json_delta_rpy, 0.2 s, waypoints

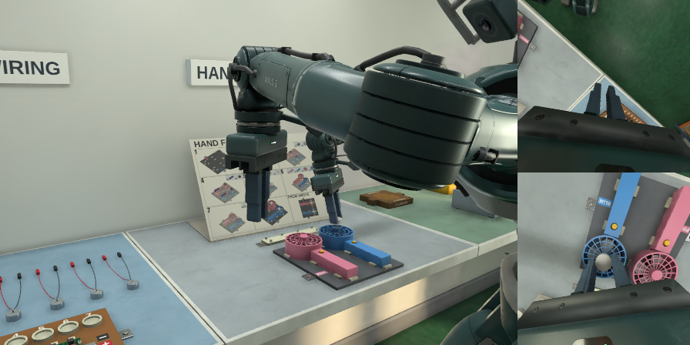R 387 -148 84, -24 0 -97, 0 100 0, 28. L 380 328 233, 1 0 -100, 0 100 0, 12. Base. Camera 120 847 417, 44 -88 -21, -89 -45 1

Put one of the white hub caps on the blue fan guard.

{"right": {"position": {"x": -1.8, "y": -0.4, "z": 0.1}, "rotation": {"roll": 0.0, "pitch": -4.0, "yaw": 0.0}, "grip": 0.22}, "base": {"forward": 0.2, "left": 0.1, "turn_left": 0.0}}
